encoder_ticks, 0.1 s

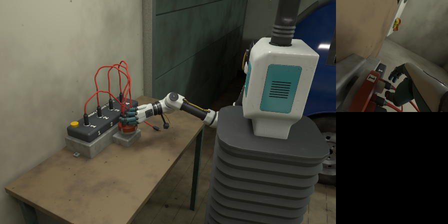R joints 5 2 107 56 -44 -129, 576 -129 965, 98 -4 -19, 5 100 8, 30, tips 15 25 124, 24 69 125, 6 70 125, -10 40 65, -22 39 56. Torso joints 409. Base. Camera 183 881 1567, 16 -87 -47, -98 -20 3
2109,2068,3261,2690,1550,576,30,15,25,124,24,69,125,6,70,125,-10,40,65,-22,39,56,409,0,0,2048

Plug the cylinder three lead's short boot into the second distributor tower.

2108,2069,3261,2691,1551,576,33,15,23,124,24,71,125,7,70,126,-10,40,66,-21,40,58,409,0,0,2048
